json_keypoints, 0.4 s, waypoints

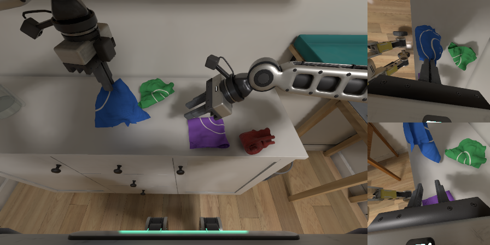R 404 -18 943, 8 74 -67, 99 -11 0, 31. L 414 190 1032, 0 0 -100, 98 -19 0, 2. Base. Head 0 54. Camera 113 0 1287, 58 0 -81, 0 -100 0
{"right": {"points": [394.3, -106.5, 1023.5, 378.8, -15.1, 943.1, 429.6, -20.8, 943.0]}, "left": {"points": [413.8, 190.3, 1151.5, 425.0, 188.0, 1031.6, 403.0, 192.3, 1031.5]}, "base": [0.0, 0.0, 0.000], "head": [0.000, 0.948]}

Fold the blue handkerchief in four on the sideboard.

{"right": {"points": [395.0, -99.3, 1025.0, 378.7, -8.1, 944.6, 429.5, -13.4, 944.6]}, "left": {"points": [416.3, 185.6, 1151.6, 427.9, 181.0, 1031.6, 405.3, 189.9, 1031.5]}}
